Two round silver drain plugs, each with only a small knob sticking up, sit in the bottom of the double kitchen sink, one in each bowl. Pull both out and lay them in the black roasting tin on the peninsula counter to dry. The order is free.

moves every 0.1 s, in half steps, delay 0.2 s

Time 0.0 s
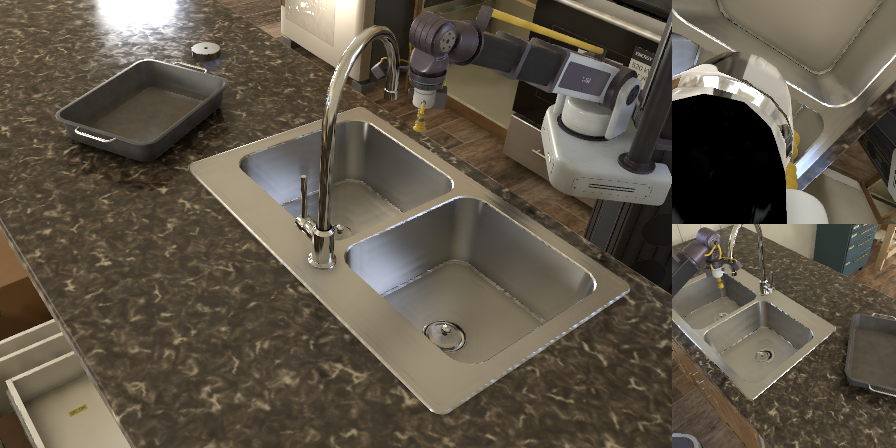C538 R551673551500600500514500599040e569635566

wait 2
R500502500e502500499
Re500500500
Re502498499
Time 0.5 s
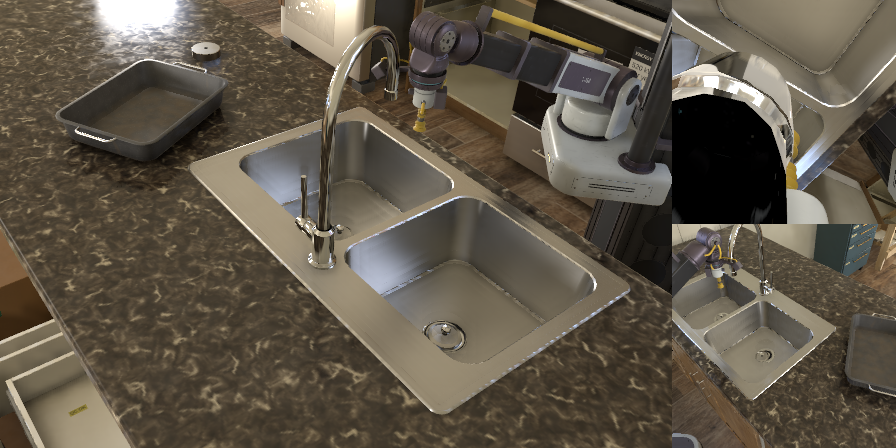C538 R551673551500600500514500599040e569635566

Re501496502
Re501496502
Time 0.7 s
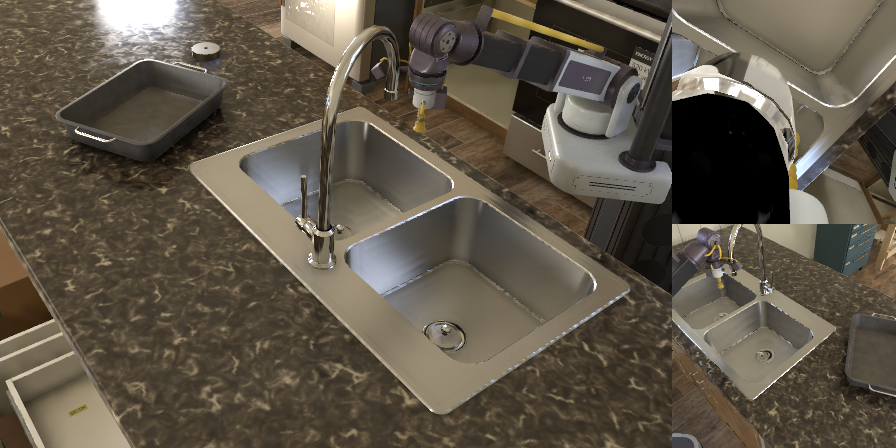C538 R551673550500600500514500599040e569635566

Re501496502
Re501496502
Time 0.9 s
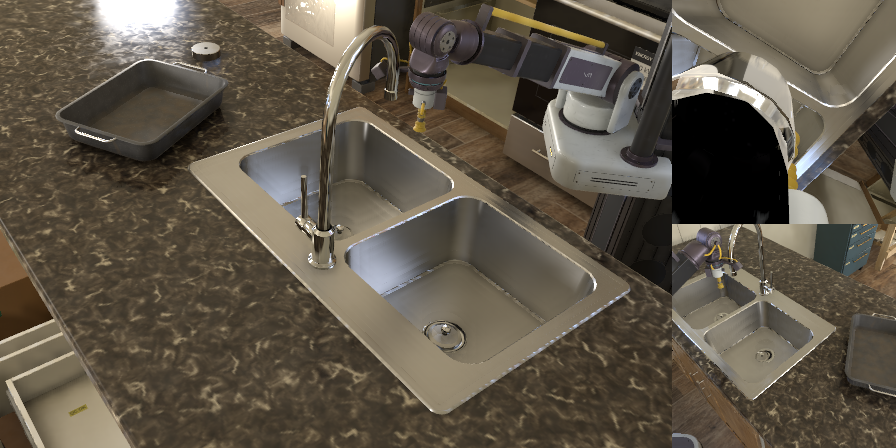C538 R551673550500600500513500599040e569634566

Re501494504
R500498500e501494502
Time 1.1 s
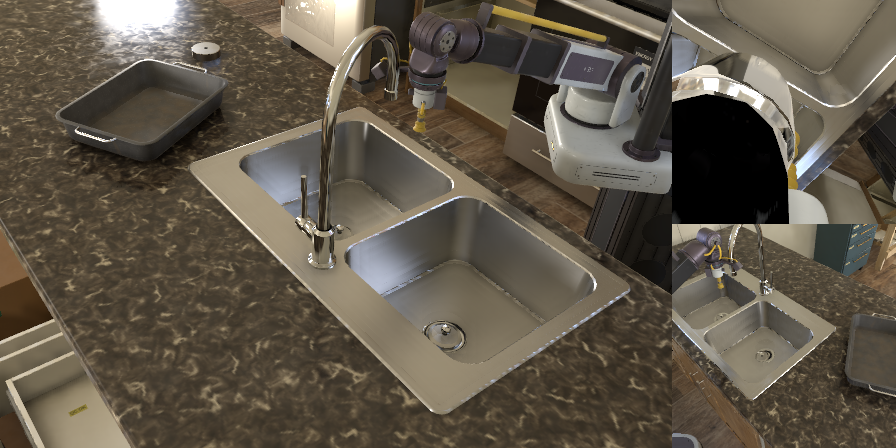C538 R551673550500600500514500599040e569634566

Re501496502
R500498500
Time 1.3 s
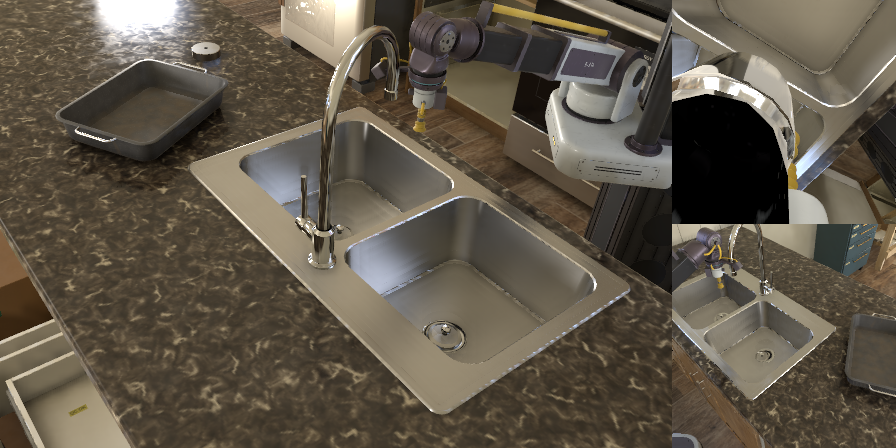C538 R551673550500600500514500599040e569633566

hold
hold
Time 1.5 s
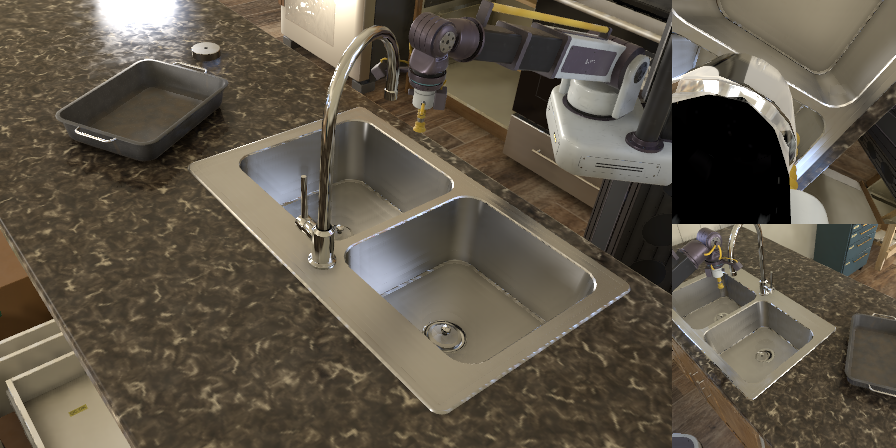C538 R551673550500600500514500599040e569633566

hold
R521504487500486500500
R543512472500470500500
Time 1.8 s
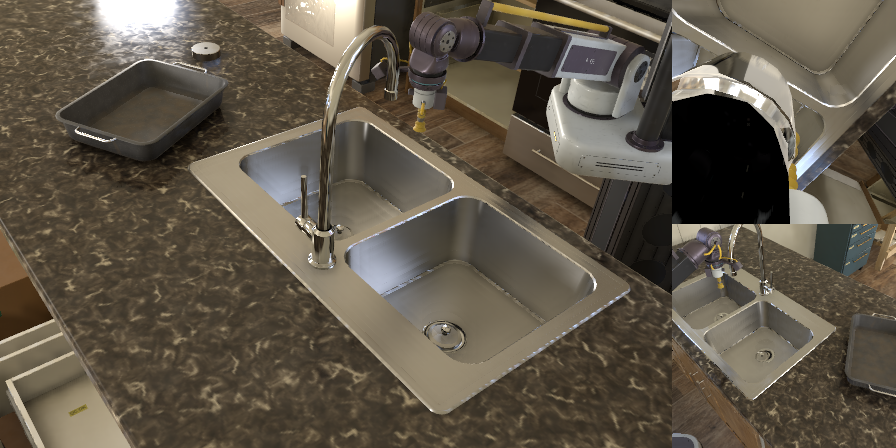C538 R551673550500600500513500599040e569633566

R566524454500458500500
R573536440500454500500
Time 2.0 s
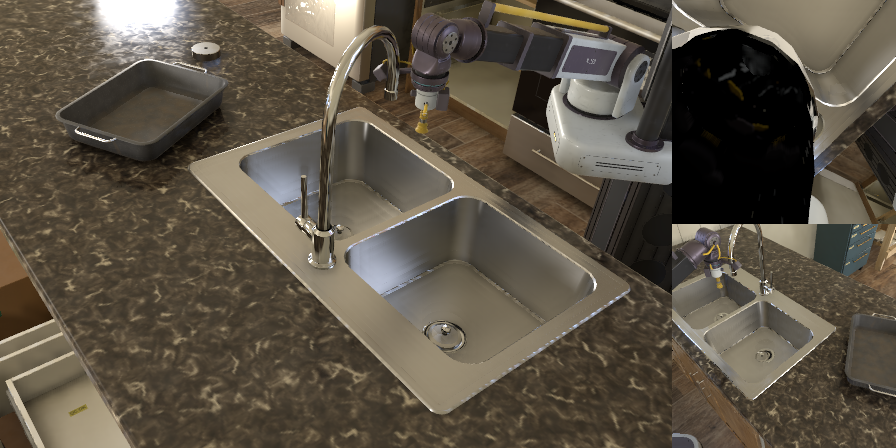C538 R554674549500600500508500600040e570633565

R568552427500454500500
R552564419500456500500
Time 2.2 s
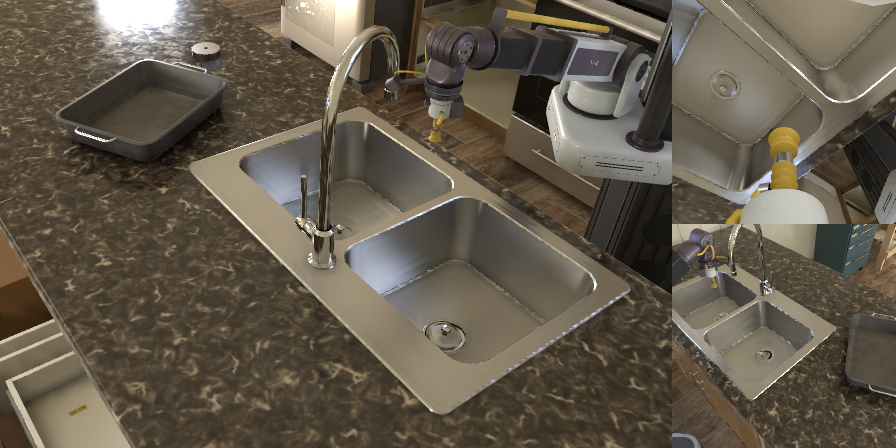C538 R561676544500600500492500600040e576635562

R526576419500460500500
R504586423499464498500
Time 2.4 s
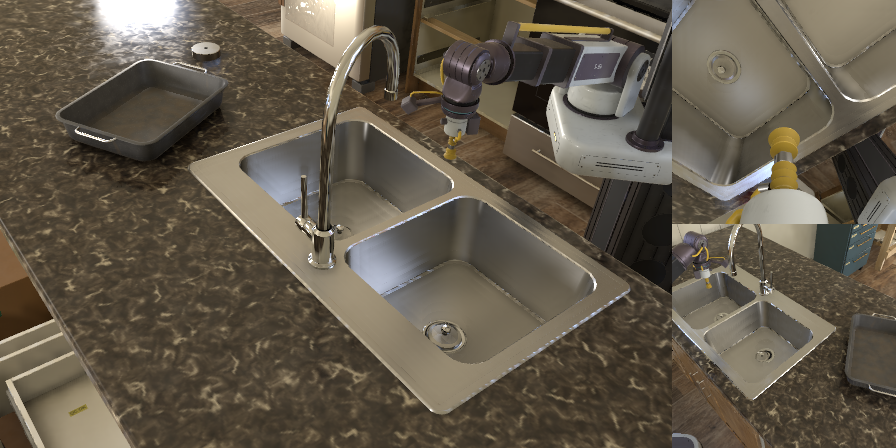C538 R567682537500600500477500597040e582639556

R489594429499466498500
R485598435498466501500
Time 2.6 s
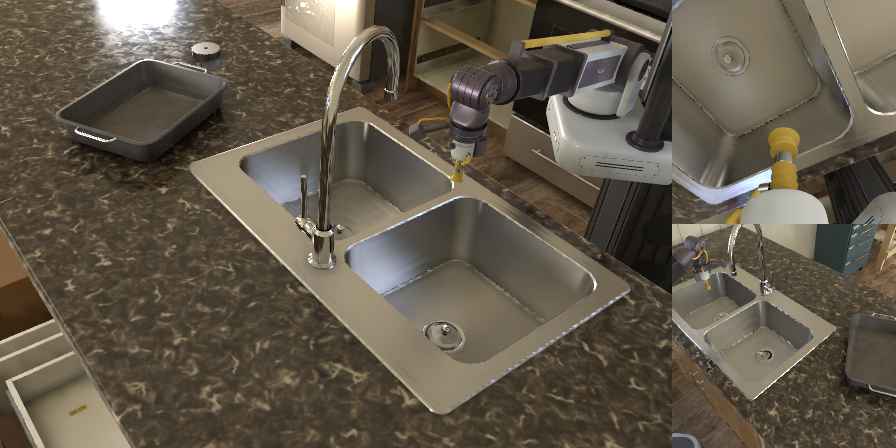C538 R569690528500600501464499593040e585646549

R484600439498466501500
R486602443500468500500
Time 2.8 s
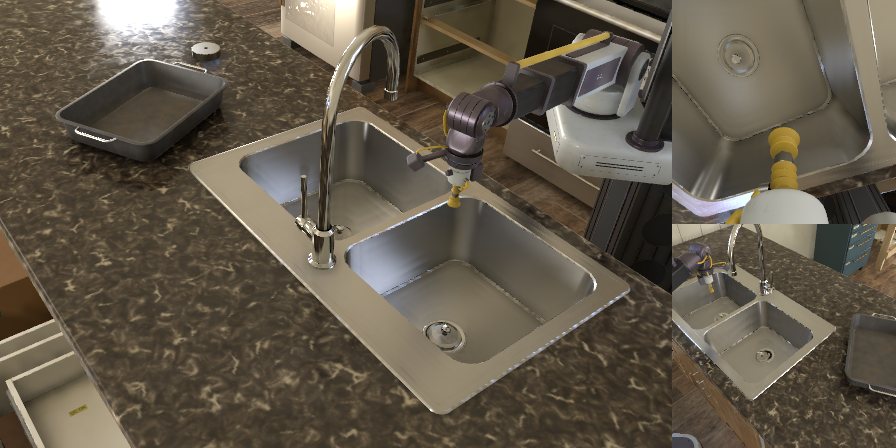C538 R568700521500600500453500588040e584654542

R492606447500468500500
R498610453500466500500
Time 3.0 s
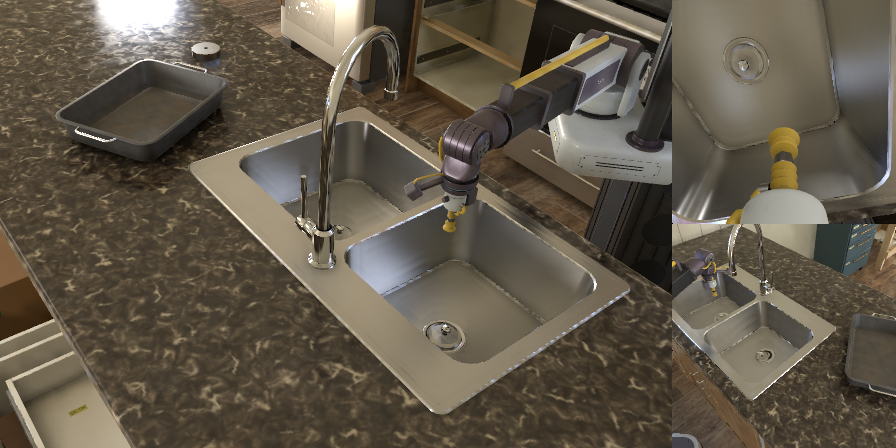C538 R567710515500600500443500582040e582662536

R503610460500466500500
R506606465500470500500
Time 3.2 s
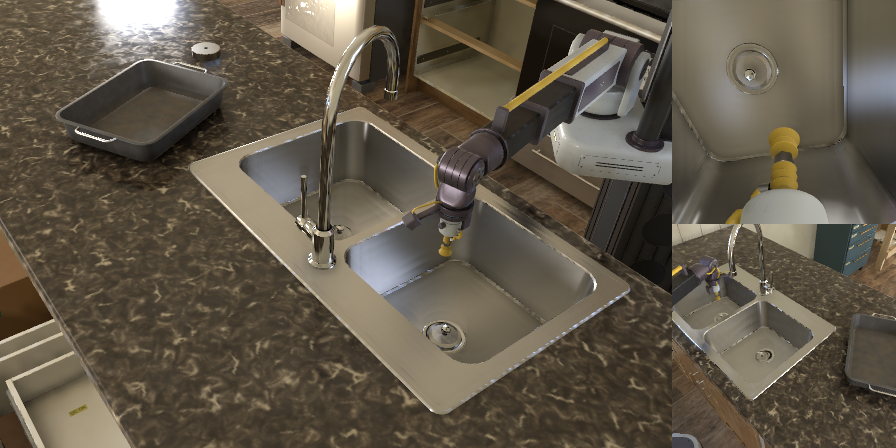C538 R566721510500600500434500575040e581671531

R505596474498474501500
R505582485498482501500
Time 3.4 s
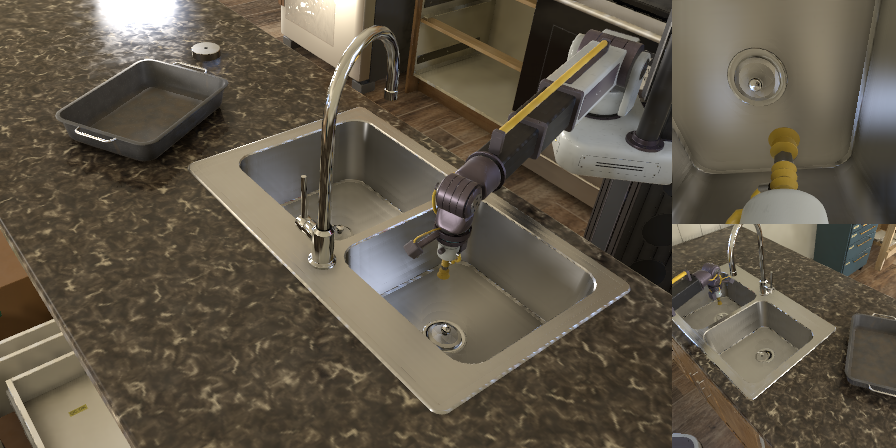C538 R566732506500600501426500567040e581681527

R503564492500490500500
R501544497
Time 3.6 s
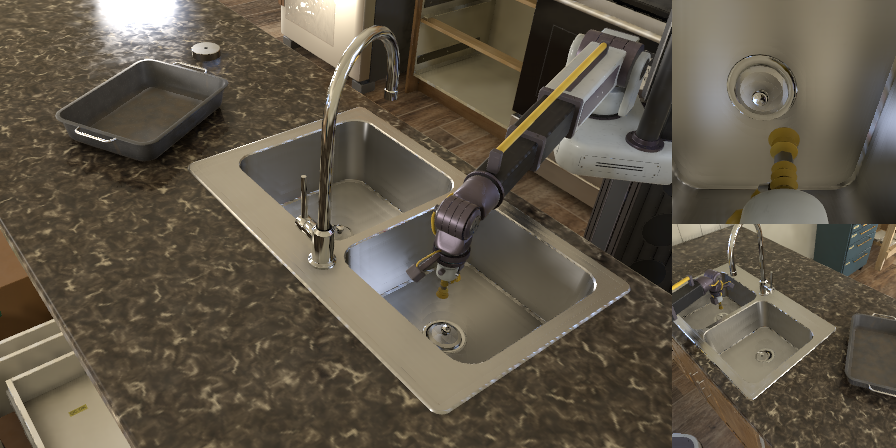C538 R567741504500600500420500561040e581690524

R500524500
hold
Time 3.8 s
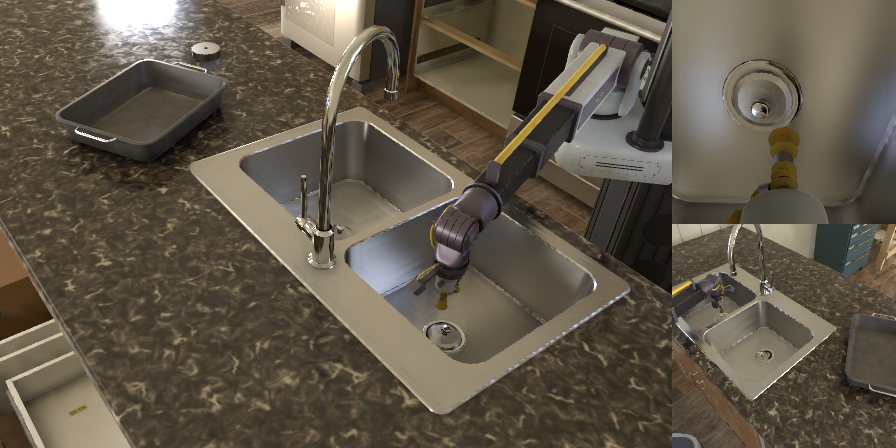C538 R567747503500600500419500558040e582696523

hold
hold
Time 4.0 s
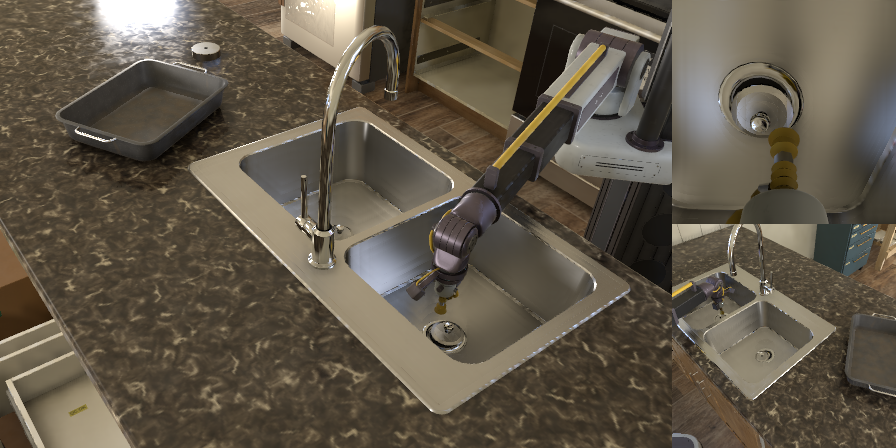C538 R567749503500600500419500558040e582699523

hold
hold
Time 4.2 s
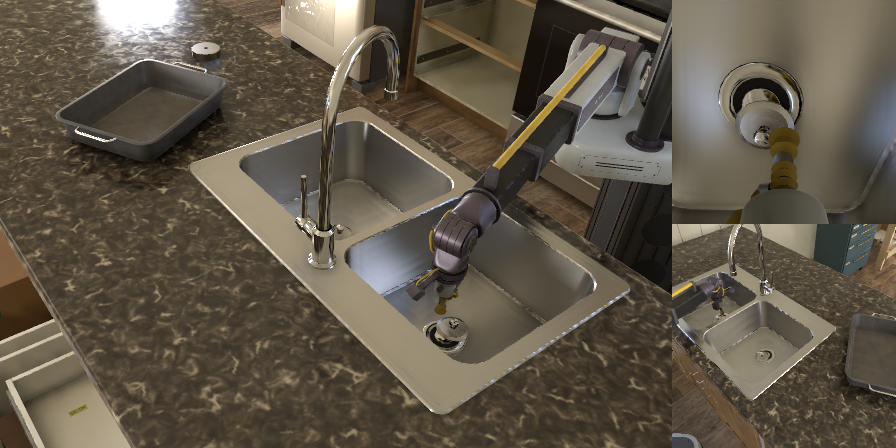C538 R567749503500600500419500558040e582699523

R511502511
R520504524
